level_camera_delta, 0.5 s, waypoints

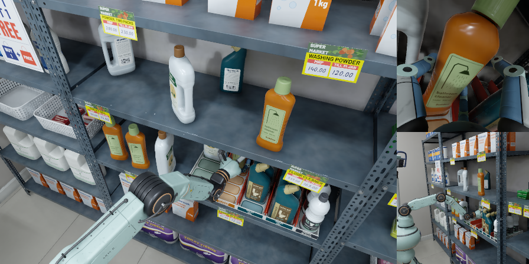R 198 930 848, 62 -2 78, 78 2 -62, 90, tips 0 -58 147, 42 27 147, -43 27 147. Base. Camera 1071, 0 69 72, 100 0 0

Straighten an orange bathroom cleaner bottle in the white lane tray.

R500499499500500500551t500475496i525515497m477514497 B500500500
